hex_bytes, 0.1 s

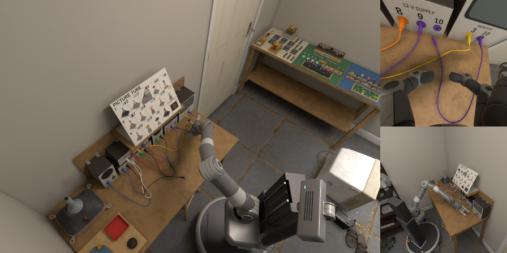R 104 1387 986, -32 81 50, 61 -22 76, 31, tips 0 -32 157, 30 124 157, 0 22 160, -30 124 157. Camera 1460, 6 81 59, 100 -7 0

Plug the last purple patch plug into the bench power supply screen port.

7BD81580D8017C9800E048008248018008008008008237FD800800800
